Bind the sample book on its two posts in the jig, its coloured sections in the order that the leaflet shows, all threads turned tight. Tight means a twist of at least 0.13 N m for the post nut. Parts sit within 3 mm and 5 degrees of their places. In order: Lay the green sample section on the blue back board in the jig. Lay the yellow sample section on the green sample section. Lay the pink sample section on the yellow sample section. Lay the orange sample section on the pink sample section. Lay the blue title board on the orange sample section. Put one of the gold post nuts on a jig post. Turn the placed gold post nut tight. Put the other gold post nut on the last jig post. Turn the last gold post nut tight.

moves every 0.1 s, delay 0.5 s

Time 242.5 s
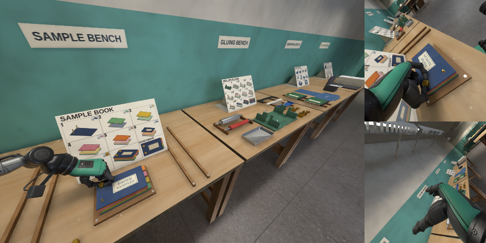C532 R576471273449492586585480549096t515488623i521606624m504606625r487607622l472604602e626546245 L423621321501600500409501458003t510466607i526441609m506455570r490458562l479460556e373544240

Lt511503500i490495500
Lt510502500i491498500
Lt506499499i495503499
Lt502494498i498508498
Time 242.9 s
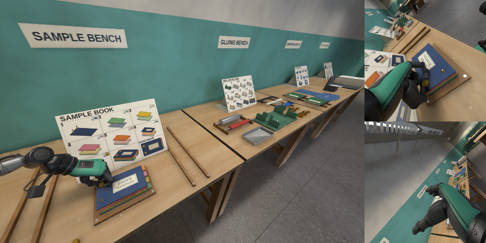C532 R576471273449492586585480549096t515488623i521606624m504606625r487607622l472604602e626546245 L423621320501600500409500458004t506467606i529440608m506455570r490458562l479460556e373544240

Lt501491498i501511497
Lt498491498
Li502509497
Lt498492497
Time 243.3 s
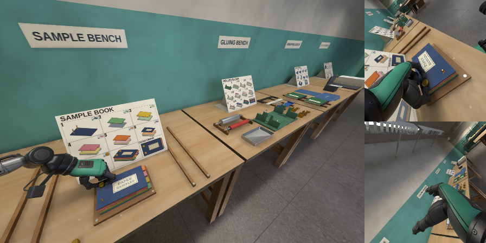C532 R576471273449492586585480549096t515488623i521606624m504606625r487607622l472604602e626546245 L423621320501600500409500458011t516471606i520434608m506455570r490458562l479460556e373544240

Lt499492497i503509497
Lt498491496
Lt498490496i503509496
Lt498490496i501510496
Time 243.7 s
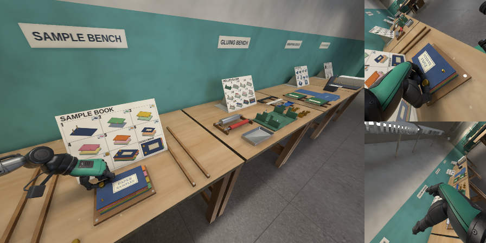C532 R576471273449492586585480549096t515488623i521606624m504606625r487607622l472604602e626546245 L423621321501600500409501458006t518469606i518439608m506455570r490458562l479460556e373544240

Lt499489497i501510496
hold
Lt498499499i502502499
Lt497502499i502499499
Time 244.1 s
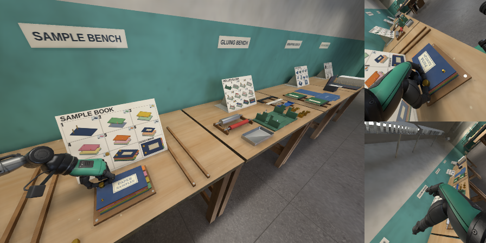C532 R576471273449492586585480549096t515488623i521606624m504606625r487607622l472604602e626546245 L423621321501600500409501458006t514468607i521439609m506455570r490458562l479460556e373544240

Lt497503499i503497499
Lt500503500i501497500
Lt505503500i496496500
Lt510503500i491496500
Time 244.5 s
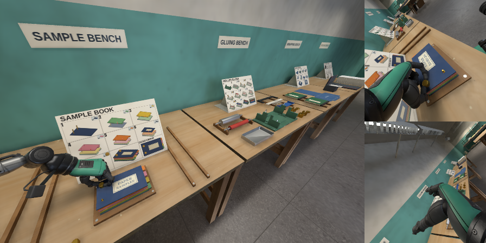C532 R576471273449492586585480549096t515488623i521606624m504606625r487607622l472604602e626546245 L423621321501600500409500458002t509466607i527441609m506455570r490458562l479460556e373544240

Lt511503500i490497500
Lt508500500i493500500
Lt504496499i497505498
Lt501492498i500510497
